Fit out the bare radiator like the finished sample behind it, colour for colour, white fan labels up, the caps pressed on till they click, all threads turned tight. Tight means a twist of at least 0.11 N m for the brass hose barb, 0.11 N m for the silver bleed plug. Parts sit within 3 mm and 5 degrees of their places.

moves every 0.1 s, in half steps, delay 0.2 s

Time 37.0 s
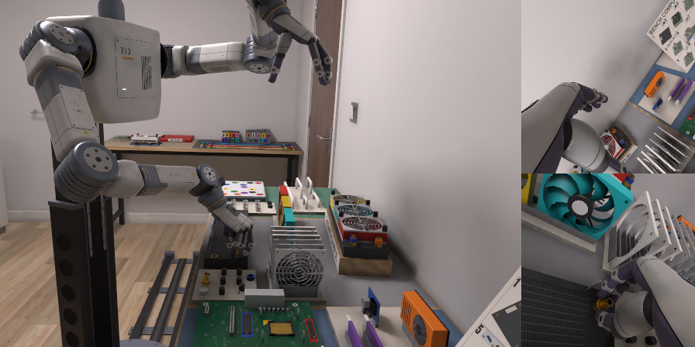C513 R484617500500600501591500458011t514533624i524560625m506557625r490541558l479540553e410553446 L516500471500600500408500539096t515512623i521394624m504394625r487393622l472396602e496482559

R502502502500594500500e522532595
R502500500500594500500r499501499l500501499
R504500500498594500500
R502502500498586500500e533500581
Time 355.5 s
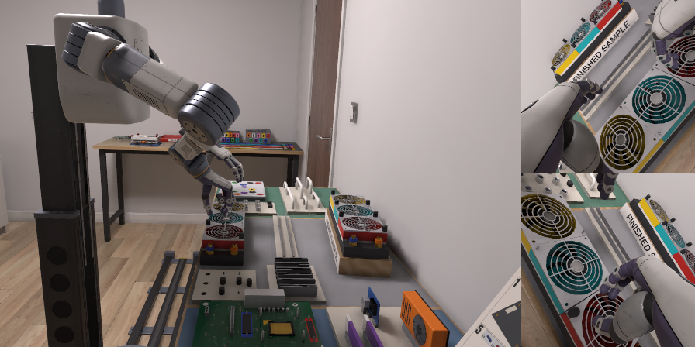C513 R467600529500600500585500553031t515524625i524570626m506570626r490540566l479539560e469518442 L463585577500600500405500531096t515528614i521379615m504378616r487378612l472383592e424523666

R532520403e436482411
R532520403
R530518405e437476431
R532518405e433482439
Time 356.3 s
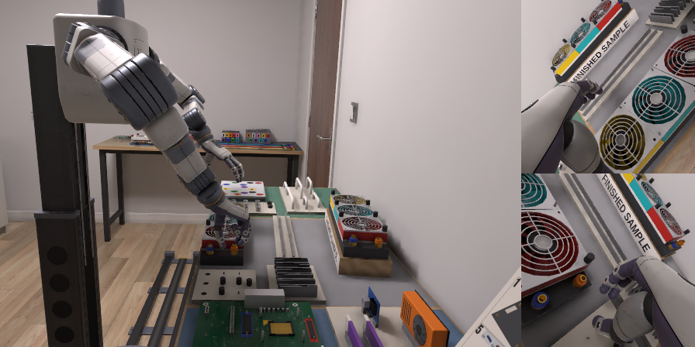C513 R481608487500600501585500553031t515524625i524570626m506570626r490540566l479539560e444508411 L463585577500600500405500531096t515528614i521379615m504378616r487378612l472383592e424523666

R523526427
R514528455
R507520478
hold
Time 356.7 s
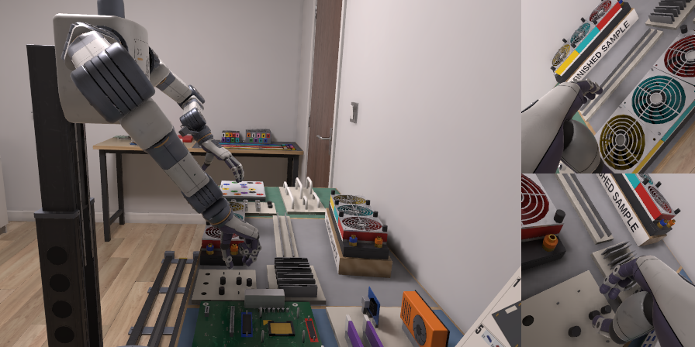C513 R486614471500600501585500553031t515524625i524570626m506570626r490540566l479539560e438506407 L463585577500600500405500531096t515528614i521379615m504378616r487378612l472383592e424523666

hold
hold
hold
R500502500
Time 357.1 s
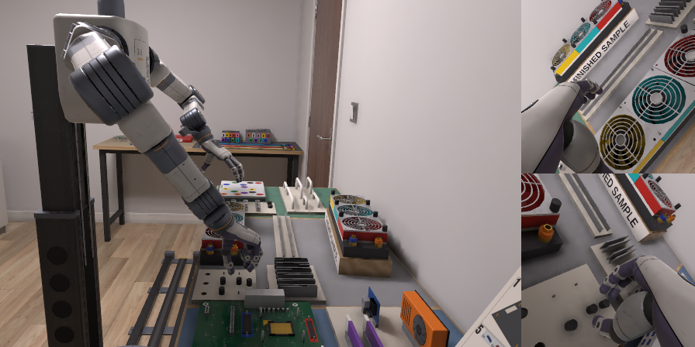C513 R486614471500600501585500553031t515524625i524570626m506570626r490540566l479539560e438507407 L463585577500600500405500531096t515528614i521379615m504378616r487378612l472383592e424523666

hold
hold
R498500502
hold
R500500500
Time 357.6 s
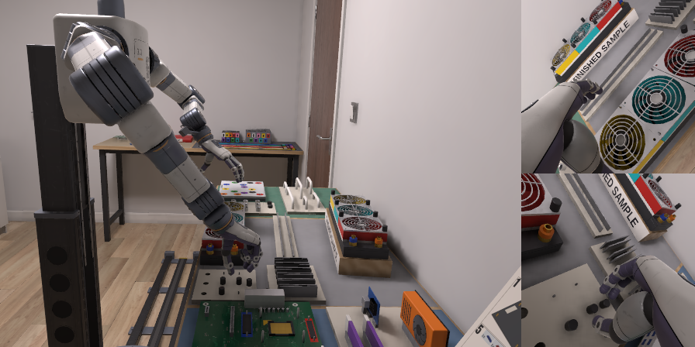C513 R486615471500600500585500553031t515524625i524570626m506570626r490540566l479539560e438507407 L463585577500600500405500531096t515528614i521379615m504378616r487378612l472383592e424523666

R500502500t500506500i500494500m500495500
R500514500
R500528500t500506500i500493500m500494500
R500534500498502500500t500505500i500493500m500494500e509524512
R500532500t500504500i500493500m500494500e508518510
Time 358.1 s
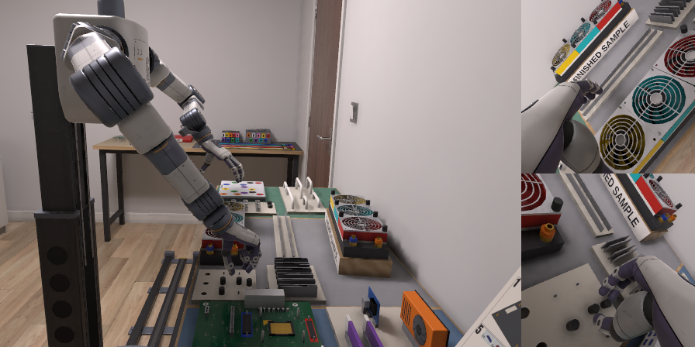C513 R486617471500600500585500553021t515529625i524564626m506566626r490540566l479539560e438509408 L463585577500600500405500531096t515528614i521379615m504378616r487378612l472383592e424523666

R496524498t500505500i500493500m500498502
Rt500505500i500493499m500495500
R500500500t500503500i500496500m500494500
Rt500500499i499499499m500494499
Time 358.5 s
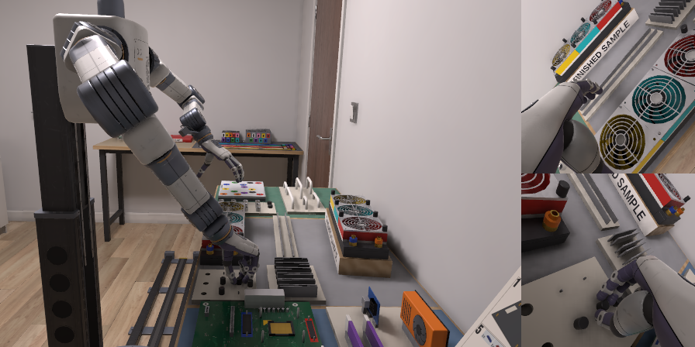C513 R486622471500600500585500553008t515534625i524557626m506559626r490540566l479539560e439512409 L463585577500600500405500531096t515528614i521379615m504378616r487378612l472383592e424523666

Rt500506498i499496498m500499498
Rt501511497i499494498m500498498r500500498l500500498
Rt501512497m500498498r500500497l501500497
Rt501510497m500496498r500500497
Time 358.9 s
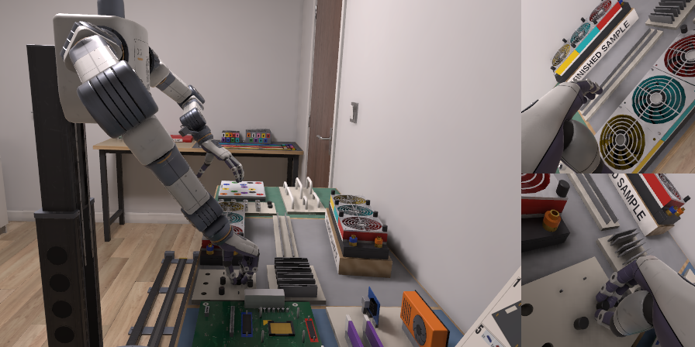C513 R486622471500600499585500552006t515534625i524555626m506556625r490540566l479539560e439512409 L463585577500600500405500531096t515528614i521379615m504378616r487378612l472383592e424523666

Ri498494498r500500497l501501497
R500494500r500500497
R502470500
R502442500r500500497l500500498
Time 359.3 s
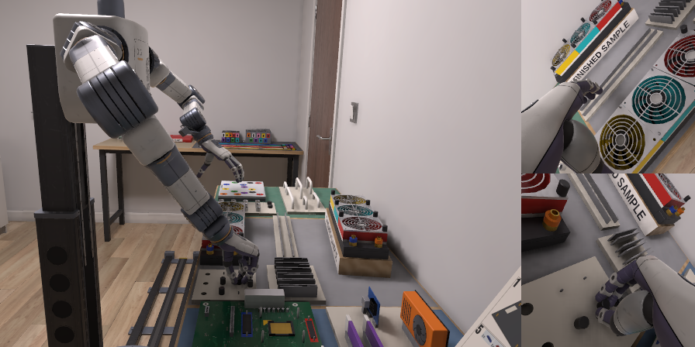C513 R486622471500600500585500553005t515536624i524555626m506557625r490540562l479540556e439512409 L463585577500600500405500531096t515528614i521379615m504378616r487378612l472383592e424523666

R500418502
R498408510e475450477
R498426540i498493497r500501498l500501498e492474490
R499452574t501510497
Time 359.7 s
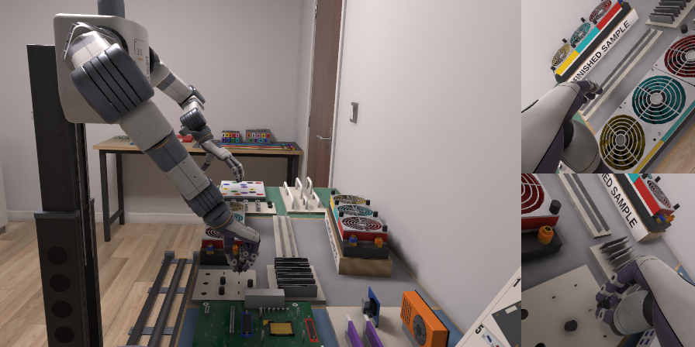C513 R486608471500600499585500552005t515536624i524555626m506557625r490540559l479540554e436502405 L463585577500600500405500531096t515528614i521379615m504378616r487378612l472383592e424523666

R500478596t501511497m500495498l500501498
R502494602r499501499
R500500606l500501499e570536555
R500500604r499502499e571534561
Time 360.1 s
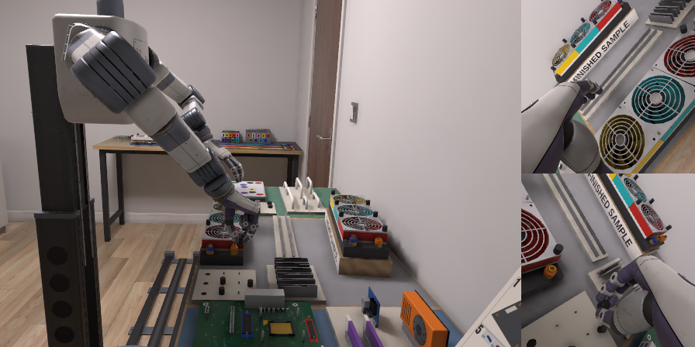C513 R486599487500600499585501552005t515535624i524555626m506557625r491541557l478541551e444505411 L463585577500600500405500531096t515528614i521379615m504378616r487378612l472383592e424523666

R498500604e567536567
R498500604e561538571
R498500606e559536580
R500500604e554532582
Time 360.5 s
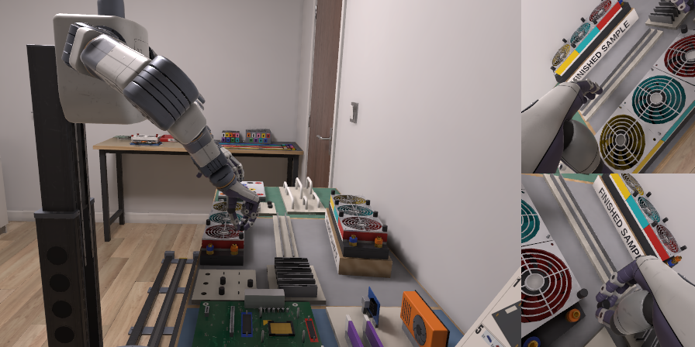C513 R486599509500600499585501553005t515535625i524555626m507557625r490543556l478542551e459513425 L463585577500600500405500531096t515528614i521379615m504378616r487378612l472383592e424523666

R500498602e548530586
R498500598e540530584
R499508578e529524571
R500516552e514522547
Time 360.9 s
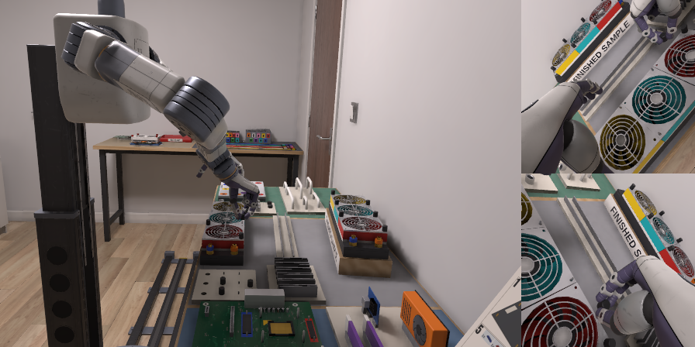C513 R485599531500600499585501553005t515535625i524555626m507557625r490543556l478542551e469519444 L463585577500600500405500531096t515528614i521379615m504378616r487378612l472383592e424523666

R499514526e505514526
hold
hold
hold
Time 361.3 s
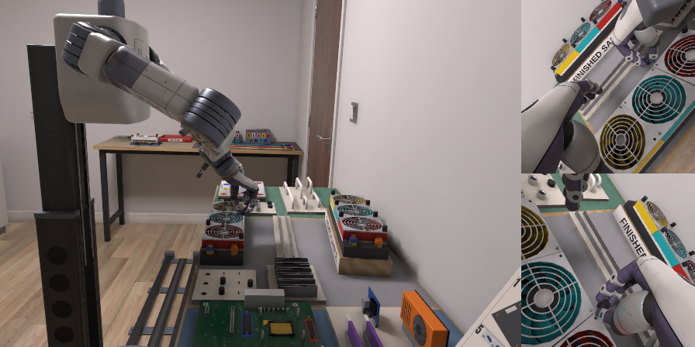C513 R485602541500600499585501553005t515535625i524555626m507557625r490543556l478542551e471522451 L463585577500600500405500531096t515528614i521379615m504378616r487378612l472383592e424523666

R498510500t502512497
R496522502
R498524502
R498518500
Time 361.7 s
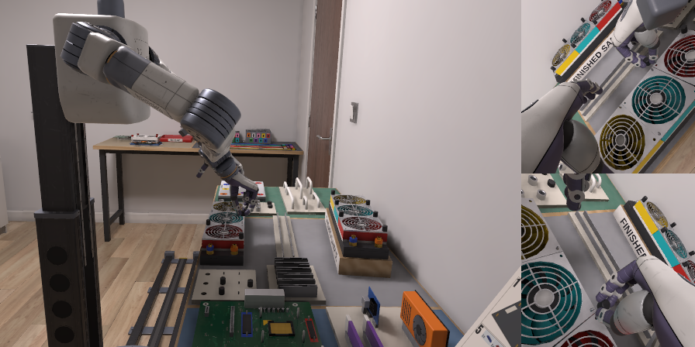C513 R485603541500600499585501553005t515535625i524555626m507557625r490543556l478542551e471524451 L463585577500600500405500531096t515528614i521379615m504378616r487378612l472383592e424523666

R500514498
R500512500
R500508500
hold
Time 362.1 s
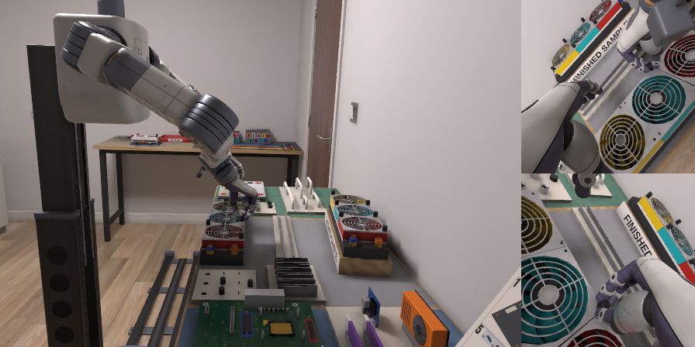C513 R485607541500600499585501553005t515536625i524555626m507557625r490543556l478542551e470526451 L463585577500600500405500531096t515528614i521379615m504378616r487378612l472383592e424523666

hold
R500500500
Rt502509497i499495498m499496498
Rt500503499i500498499m500499499
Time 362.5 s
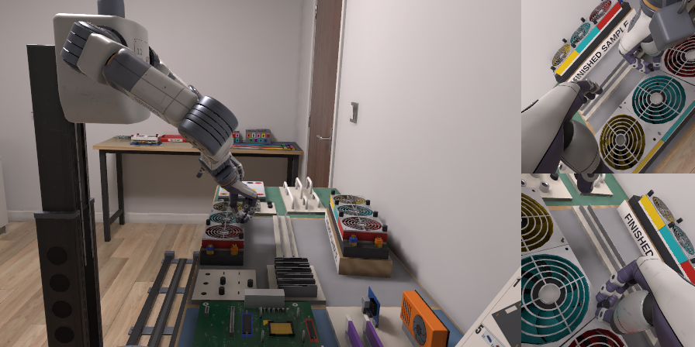C513 R485608541500600499585500553005t515536625i524555626m507557625r490543556l478542551e469526451 L463585577500600500405500531096t515528614i521379615m504378616r487378612l472383592e424523666

R500498500t500499500i500501500m500501500
Rt500497500i500503500m501503500
R500496500t500495500i500505500m500505500
R502488502t500491500i500512500m500511500r500498504l501498503
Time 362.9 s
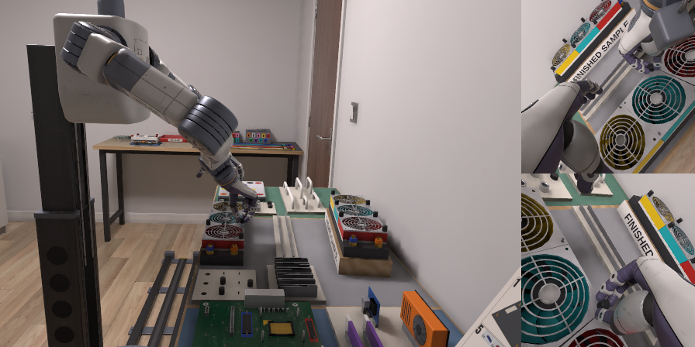C513 R485607541500600499585500553009t515534625i524557626m507558625r490543556l478542551e470526451 L463585577500600500405500531096t515528614i521379615m504378616r487378612l472383592e424523666

R506478504t500494500i499510500m500508500r500499504l500499503
R514478507i499505500m500504500r500498507l501498505e512482503
R520484511502500500500l500499503e512482509
R520494511m500499500r500500504
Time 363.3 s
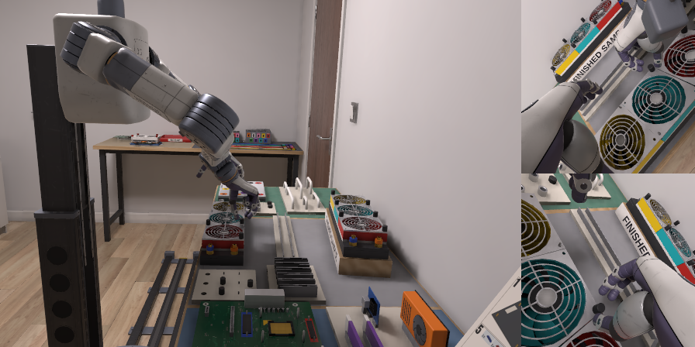C513 R486604542500600499585500553026t515527625i524568626m507568625r490541560l478540554e471524452 L463585577500600500405500531096t515528614i521379615m504378616r487378612l472383592e424523666

R516502507r500500502l500500502
R510508504r500500502
R504512502r500500502
R500516500l501500501
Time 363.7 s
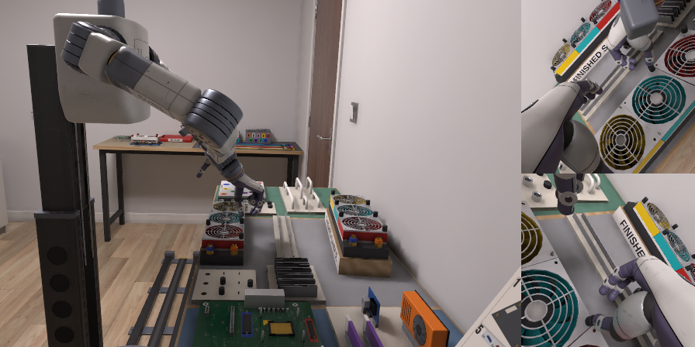C513 R490604544500600500585500553026t515526625i524567626m507567625r490540565l478540558e472523453 L463585577500600500405500531096t515528614i521379615m504378616r487378612l472383592e424522666

R500522498l501500501
R500528498t500501499
R500534498l500499501
R500534496t501502500
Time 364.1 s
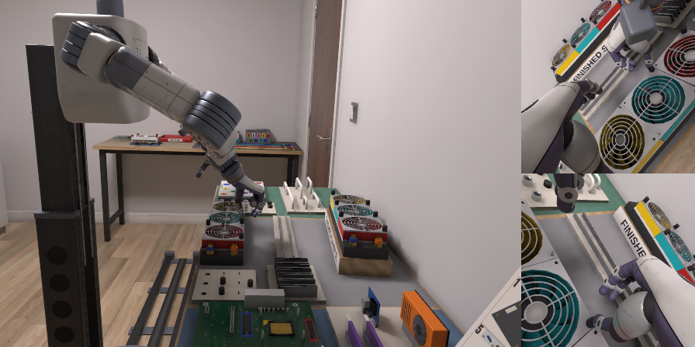C513 R490605544500600501585500553026t514526624i524567626m507567625r490540566l479540559e472524454 L462585577500600500405500531096t515528614i521379615m504378616r487378612l472383592e424522666

hold
R502520494
R502508494500500498500
R502496498t502501501
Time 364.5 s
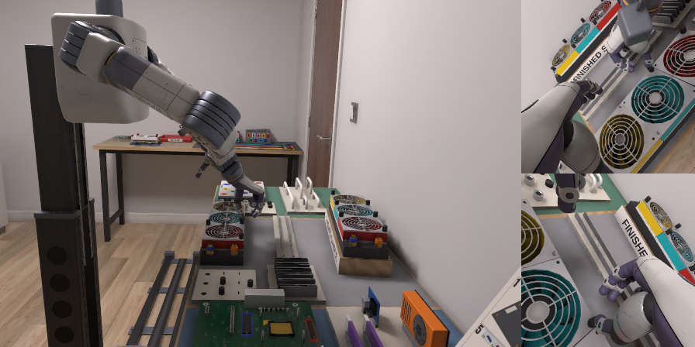C513 R489605544499600500585501553025t514527623i524567626m507567625r490540566l478539559e472524454 L462585577500600500405500531096t515528614i521379615m504378616r487378612l472383592e424523666

R502486498e504490496
R500486500
Rt500499500
Rt499499500
